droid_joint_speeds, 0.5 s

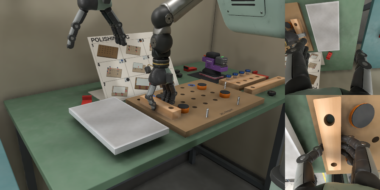R joints 88 -10 -122 87 -59 0 -92, 409 94 45, 0 0 -100, 16 -99 0, 37, tips 0 -28 144, 23 26 147, 0 26 146, -23 27 146. L joints 138 67 -128 134 -83 17 62, 379 332 300, -1 0 -100, 0 100 0, 126, tips 0 76 145, 23 -74 147, 0 -74 147, -23 -74 147. Torso joints 874. Base. Camera -309 541 405, 83 -43 -36, -46 -89 0

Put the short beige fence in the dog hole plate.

[0.01, 0.00, 0.00, 0.00, -0.01, 0.01, 0.00, 0.69, 0.000, -0.056, 0.019, 0.000, 0.037, 0.010, 0.000, 0.033, 0.008, 0.000, 0.035, 0.008, 0.00, 0.00, 0.00, 0.00, 0.00, 0.00, 0.00, 0.00, 0.000, 0.000, 0.000, 0.000, 0.000, 0.000, 0.000, 0.000, 0.000, 0.000, 0.000, 0.000, 0.000, 0.000, 0.000, 0.000]
